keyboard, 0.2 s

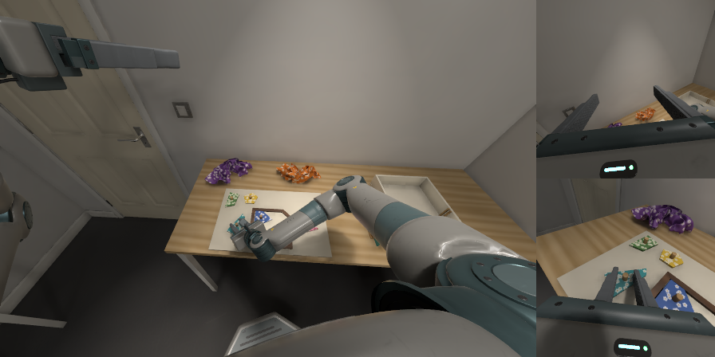R -142 732 408, -49 58 65, 80 0 60, 34. L -217 79 371, 48 24 84, 87 -2 -49, 128. Camera 1637, 0 73 69, 100 0 0

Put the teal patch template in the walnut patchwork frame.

R> a1 w1 x26
